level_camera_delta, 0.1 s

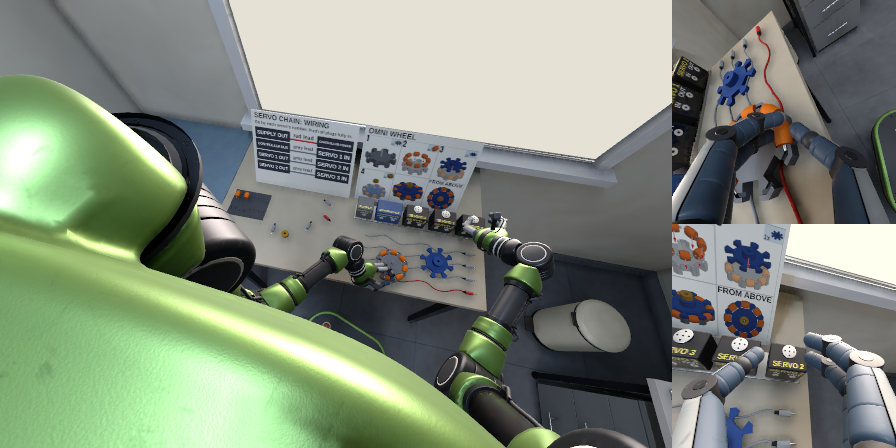R 475 742 380, 24 53 81, 95 -28 -10, 43, tips 0 -30 145, 12 29 147, -12 29 147. L 187 911 225, 81 58 -1, -42 58 -70, 9, tips 0 14 145, 12 -9 144, -12 -16 146. Base. Camera 939, 0 90 44, 100 0 0

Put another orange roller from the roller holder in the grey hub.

Rt500500500i500500500m500500500 L500500500500500500491t500498499i500500500m500503499
